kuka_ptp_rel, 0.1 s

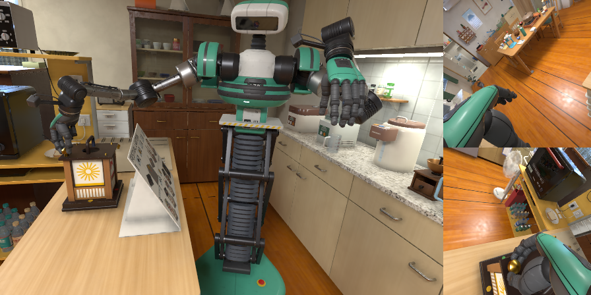R joints 30 57 -10 70 27 -108 98, 409 -619 1065, 5 15 -99, -45 -88 -16, 20, tips 15 29 124, 23 64 125, 6 63 125, -10 42 56, -21 41 51. L joints 62 33 -35 103 41 -103 37, 535 168 1268, 0 0 -100, -100 0 0, 96, tips 15 12 123, 21 -106 124, 4 -106 125, -13 -107 122, -28 -104 102. Torso joints 435. Base. Camera 1145 -35 1367, -95 -8 -32, -10 99 6

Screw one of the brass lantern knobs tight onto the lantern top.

R: PTP_REL {A1 0.16, A2 -0.07, A3 -0.12, A4 -0.10, A5 -0.08, A6 -0.02, A7 -0.01}
R: GRIP(5.2)
L: PTP_REL {A1 0.00, A2 0.00, A3 0.00, A4 -0.14, A5 0.00, A6 0.08, A7 -0.08}
